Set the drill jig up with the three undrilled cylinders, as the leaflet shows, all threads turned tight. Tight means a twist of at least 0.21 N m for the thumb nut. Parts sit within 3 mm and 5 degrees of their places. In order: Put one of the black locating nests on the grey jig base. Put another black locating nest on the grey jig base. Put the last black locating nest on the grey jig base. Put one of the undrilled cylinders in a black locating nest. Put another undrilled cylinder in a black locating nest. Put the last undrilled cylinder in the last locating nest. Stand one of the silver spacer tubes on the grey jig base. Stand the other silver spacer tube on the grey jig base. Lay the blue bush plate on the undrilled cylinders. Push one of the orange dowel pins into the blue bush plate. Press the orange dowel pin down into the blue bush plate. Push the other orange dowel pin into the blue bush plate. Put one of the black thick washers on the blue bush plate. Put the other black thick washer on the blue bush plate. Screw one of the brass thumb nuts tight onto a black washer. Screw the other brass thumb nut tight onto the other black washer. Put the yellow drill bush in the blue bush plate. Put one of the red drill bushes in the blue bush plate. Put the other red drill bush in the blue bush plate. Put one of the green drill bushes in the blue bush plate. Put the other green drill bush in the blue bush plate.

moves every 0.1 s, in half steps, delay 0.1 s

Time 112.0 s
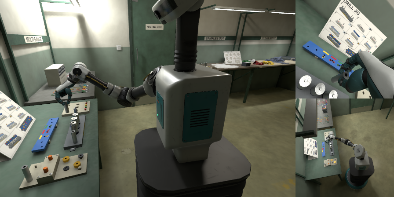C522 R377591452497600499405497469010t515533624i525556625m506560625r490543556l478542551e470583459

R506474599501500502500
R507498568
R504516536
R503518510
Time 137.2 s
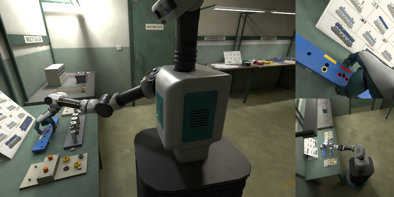C522 R349632438499600500405499470050t515513625i524579625m507579625r490540564l479539558e448583424

R512446501500500500500r500500497l500500498
R527424505r500500497l500500498
R551416513
R570418521t503539489i499479496r500501497l500501498
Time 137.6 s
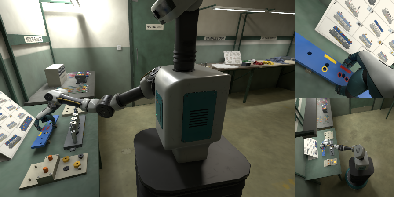C522 R350625439500600500405500470050t515514624i523578625m506579625r490540560l479540554e450585426

R584426526
R589434528
R591436527r499501499l500501498
R592436528
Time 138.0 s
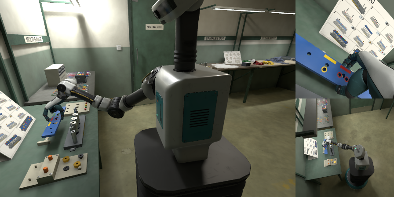C522 R365611444499600500405499470050t515514624i524578625m506578625r490541557l479541552e461592439

R589440528
R584446526r500502499
R566466517
R540496509
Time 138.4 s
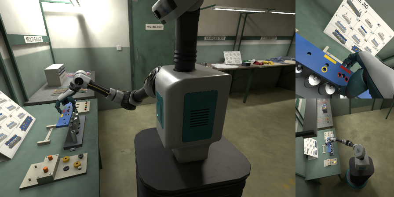C522 R382601449499600500405499470050t515514624i524578625m506578625r490542556l478542551e476589460

R516514501
hold
hold
R502492499
